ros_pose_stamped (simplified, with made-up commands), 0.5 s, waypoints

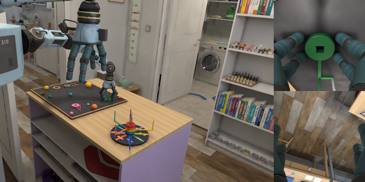R 563 -93 1219, 0 0 -100, 0 100 0, 112, tips 19 -66 131, 19 66 131, -19 66 131, -19 -66 131. L 307 656 803, 0 0 -100, -71 -71 0, 46, tips 19 31 131, 19 -31 131, -19 -31 131, -19 31 131. Base. Camera 867 -644 1400, -25 90 -35, 95 30 9
right_pose: {position: {x: 0.5625, y: -0.0931, z: 1.2187}, orientation: {x: 0.000, y: -1.000, z: 0.001, w: 0.001}}
right_gripper: {position: 0.1117}
right_thumb: {thumb_x: 0.0186, thumb_y: -0.0658, thumb_z: 0.1312}
right_index: {index_x: 0.0186, index_y: 0.0657, index_z: 0.1312}
right_middle: {middle_x: -0.0186, middle_y: 0.0657, middle_z: 0.1312}
right_ring: {ring_x: -0.0186, ring_y: -0.0657, ring_z: 0.1312}
left_pose: {position: {x: 0.3074, y: 0.6559, z: 0.8026}, orientation: {x: 0.923, y: -0.384, z: 0.001, w: 0.001}}
left_gripper: {position: 0.0459}
left_thumb: {thumb_x: 0.0188, thumb_y: 0.0314, thumb_z: 0.1311}
left_index: {index_x: 0.0186, index_y: -0.0307, index_z: 0.1311}
left_middle: {middle_x: -0.0186, middle_y: -0.0306, middle_z: 0.1311}
left_ring: {ring_x: -0.0186, ring_y: 0.0314, ring_z: 0.1313}
base: {forward: 0.0000, left: 0.0000, turn_left: 0.000}

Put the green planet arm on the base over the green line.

right_pose: {position: {x: 0.5622, y: -0.0930, z: 1.2186}, orientation: {x: 0.000, y: -1.000, z: 0.001, w: 0.001}}
left_pose: {position: {x: 0.3065, y: 0.6565, z: 0.7984}, orientation: {x: 0.923, y: -0.384, z: 0.000, w: 0.002}}
left_gripper: {position: 0.0212}
left_thumb: {thumb_x: 0.0188, thumb_y: 0.0181, thumb_z: 0.1282}
left_index: {index_x: 0.0186, index_y: -0.0129, index_z: 0.1273}
left_middle: {middle_x: -0.0186, middle_y: -0.0132, middle_z: 0.1273}
left_ring: {ring_x: -0.0186, ring_y: 0.0130, ring_z: 0.1273}
base: {forward: -0.0003, left: 0.0002, turn_left: 0.000}
